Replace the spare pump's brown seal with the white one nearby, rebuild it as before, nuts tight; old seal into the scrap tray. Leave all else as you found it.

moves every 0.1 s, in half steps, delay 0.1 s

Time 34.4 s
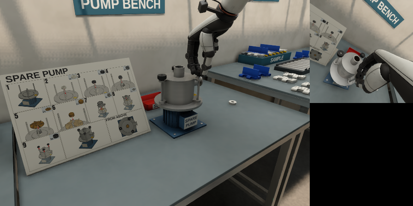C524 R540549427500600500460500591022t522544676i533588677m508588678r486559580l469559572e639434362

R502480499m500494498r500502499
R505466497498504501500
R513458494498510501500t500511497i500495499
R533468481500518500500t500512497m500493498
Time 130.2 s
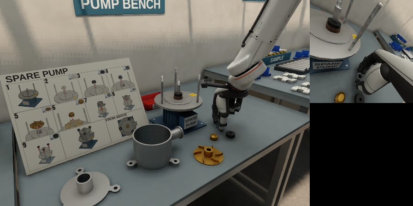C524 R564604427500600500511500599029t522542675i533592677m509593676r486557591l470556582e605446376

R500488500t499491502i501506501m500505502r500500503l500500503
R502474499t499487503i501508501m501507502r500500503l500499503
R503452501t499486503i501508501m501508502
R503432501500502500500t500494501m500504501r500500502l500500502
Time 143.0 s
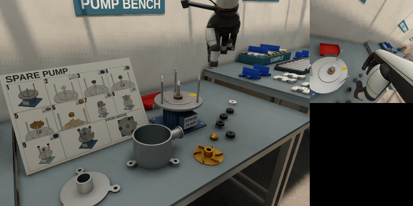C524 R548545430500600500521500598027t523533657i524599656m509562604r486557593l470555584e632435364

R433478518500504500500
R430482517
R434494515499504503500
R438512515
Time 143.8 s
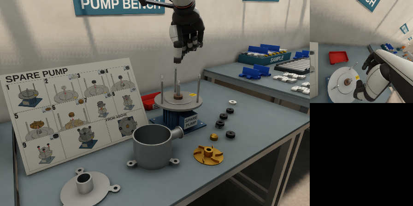C524 R523545436501600500526500597027t524533654i524600656m509562605r486557594l470556585e609443371

hold
hold
R503510501
R504524500
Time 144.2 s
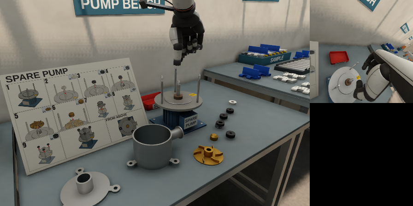C524 R523546436500600500526500597027t524533654i524600656m509562605r486557594l470556585e609443371

R504544500
R502558499
R502568499
R504570498
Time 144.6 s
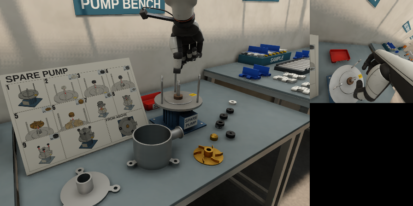C524 R523555436500600500526500597027t524533654i524600656m509562605r486557594l470556585e606445373

R504568500
R504568500
R503566501
R502558499
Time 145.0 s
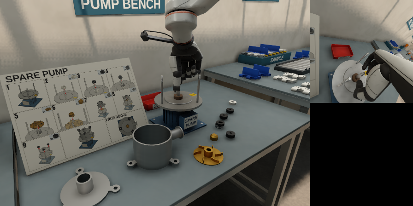C524 R523571436501600500526500597027t524533654i524600656m509562605r486557594l470556585e600449375

R502544499
R502530499m500499501
R500512500
R500506500t500505500i500498501
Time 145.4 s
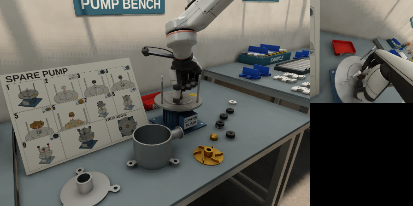C524 R523581436500600500526500597027t524533654i524600655m509562605r486557594l470556585e595452376

Rt500507500i500497501
hold
Ri500497501
Ri500497502
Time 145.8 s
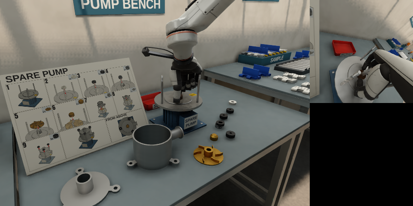C524 R523581436499600500526500597020t524538654i524598655m508561605r486557594l470556585e595452376

Rt500497500i500497501
Ri500497501
Ri500496501
R501504497
Rt500499501i500497502
Ri500500501
Rt501511498i501493498m500501498r500500498l500500498
Rt502521493i503483493m500500496r500500496l501500496
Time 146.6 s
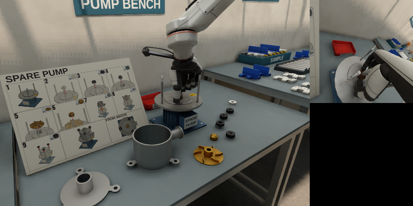C524 R523581437499600501526500597020t523536654i524593656m509561605r486557594l470556585e596452376

Rt503528489i504476488m500500495r500500496l501501496
Ri504477489m500500495r500500496l501501496
Rm500500495r500500496l501501496
Rm500500495r500500496
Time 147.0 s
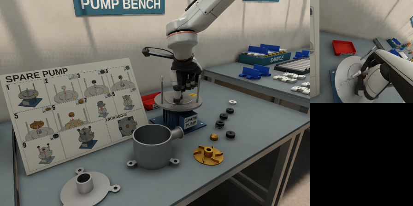C524 R523581436499600500526500597014t524541653i525592654m509562601r486557590l470556580e595452376

Rr500501496l500501497
Rm501500496r500501496l500501497
Ri505476489m501500496r499501496l500501497
R502494499
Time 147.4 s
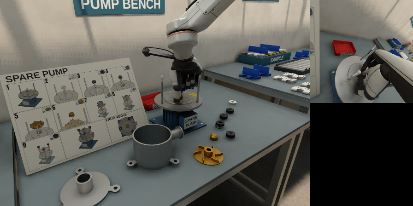C524 R523581436499600500526500597014t524542654i525592655m509563598r486558585l470558576e596452376

R500486500m500500496r499501497l500501498
R498476501i502476488m500500496l500501498
R498466501
R498460501t503524489m500501496r500502498
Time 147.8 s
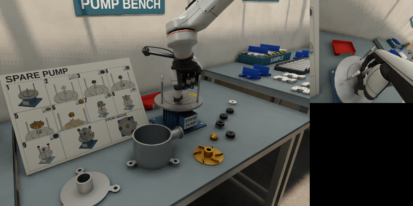C524 R523580436500600500526500597014t524542654i527591656m509563593r486559581l469559573e596452376

R500458500
R500458500
R500462500
R500456500
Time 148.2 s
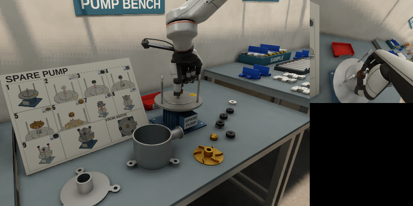C524 R523574436500600500526500597014t524542655i524591656m509564590r486560580l469559572e599449375

R502456499
R503458501
R501458502
R501444502
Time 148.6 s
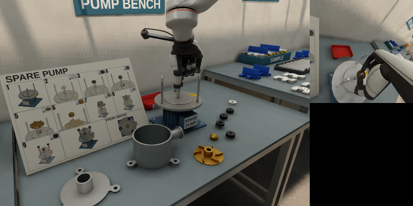C524 R523567436500600500526500597014t524542655i524591656m509564590r486560580l469559572e602447374

R504436498
R504430498500492500500
R503432501500484500500
R499442512500474500500
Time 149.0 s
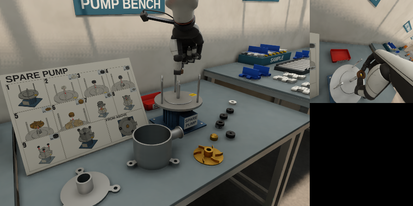C524 R522553436500600500523500597014t524542654i524591656m509564590r486560580l469559572e608444372

R492464524500466500500
R484484539498464501500
R479494551498464501500
R474500560500464500500
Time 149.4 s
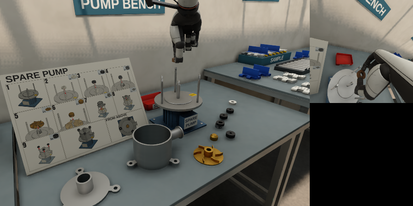C524 R520545441500600500501500600014t524542654i524591656m509564590r486560580l469559572e614441372

R470504564501464502500
R469508567501464502500
R470510569499462503500
R470510569500464504500
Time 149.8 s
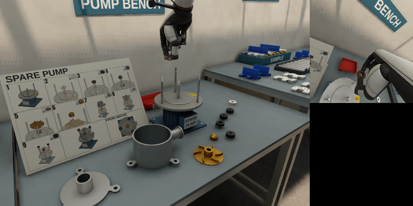C524 R513546455501600500473501596014t524542654i524591656m509564590r486560580l469559572e611443378

R470510569500464504500
R469514567502464504500
R471516564502464504500
R475522557500464504500
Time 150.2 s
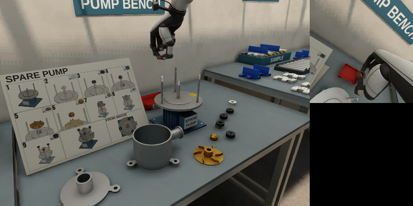C524 R506548469501600499448501585014t524542654i524591656m509564590r486560580l469559572e606449387

R477526552500464504500
R481534543500464504500
R485538537500464504500
R488544530499464503500
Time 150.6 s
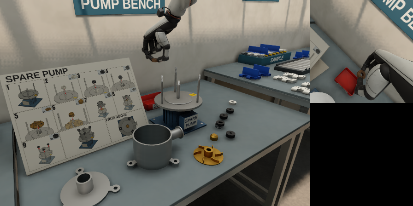C524 R501554480501600500426501568014t524542654i524591656m509564590r486560580l469559572e602456398

R488548524499462503500
R491552518500462504500
R495556512500464504500
R497562508497464504500
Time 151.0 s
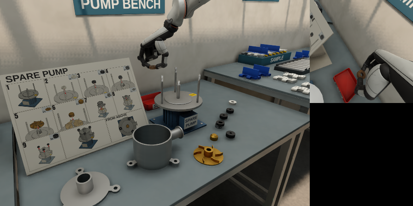C524 R498564486501600501410501544015t524542654i524591656m509564590r486560580l469559572e599465407

R499568503497464504500
R502568499499464503500
R501568497499464503500
R502568499498464501500
